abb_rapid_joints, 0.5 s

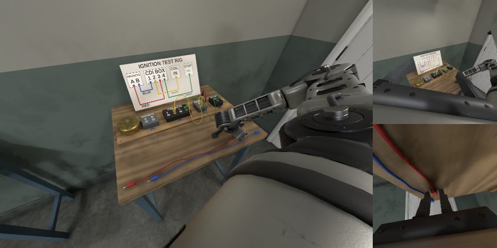R joints 56 84 -100 114 -139 91 -29, 242 -530 18, -17 -67 -72, 97 -25 0, 22. L joints 90 55 -18 141 -84 72 36, 279 92 546, 60 -78 -18, -80 -58 -17, 110. Torso joints 444. Base. Head -40 45. Camera 102 -52 500, 54 -46 -71, -65 -76 0
T_ROB_R: MoveAbsJ [56.5,84.1,-99.7,114.1,-139.2,90.8,-28.8], vmax, fine, tool0;
T_ROB_R: g_MoveTo 21.8;
T_ROB_L: MoveAbsJ [90.0,55.2,-18.1,141.2,-84.5,71.9,36.3], vmax, fine, tool0;
T_ROB_L: g_MoveTo 110.0;
Set_torso [444.5];
Set_base [0.0,0.0,0.0];
Set_head [-40.2,45.0];

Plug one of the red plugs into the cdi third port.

T_ROB_R: MoveAbsJ [56.3,83.9,-99.8,113.8,-139.3,90.6,-28.6], vmax, fine, tool0;
T_ROB_R: g_MoveTo 2.6;
